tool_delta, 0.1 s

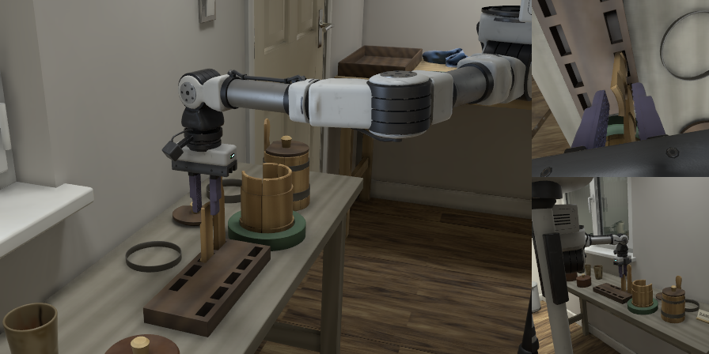R -112 476 1115, 0 100 0, -93 0 36, 26. Base. Camera 613, 0 35 94, 100 0 0

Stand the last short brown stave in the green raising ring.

R500500500500500500500 B500500500
